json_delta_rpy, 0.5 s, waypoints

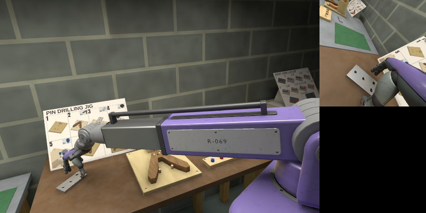R 762 342 52, 6 1 -100, 90 43 6, 69, tips 15 6 122, 24 89 123, 6 89 123, -8 31 78, -18 32 70. Base. Camera -18 479 541, 74 -60 -31, -64 -76 -7

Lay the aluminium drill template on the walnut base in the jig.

{"arm": {"position": {"x": 11.6, "y": 15.7, "z": -16.8}, "rotation": {"roll": -0.7, "pitch": 3.4, "yaw": -1.5}, "thumb": {"thumb_x": 0.0, "thumb_y": 0.4, "thumb_z": -0.1}, "index": {"index_x": 0.0, "index_y": 0.0, "index_z": 0.3}, "middle": {"middle_x": 0.0, "middle_y": 0.2, "middle_z": 0.0}, "ring": {"ring_x": -0.4, "ring_y": 0.0, "ring_z": -0.9}, "little": {"little_x": 0.4, "little_y": 0.4, "little_z": 0.2}}}
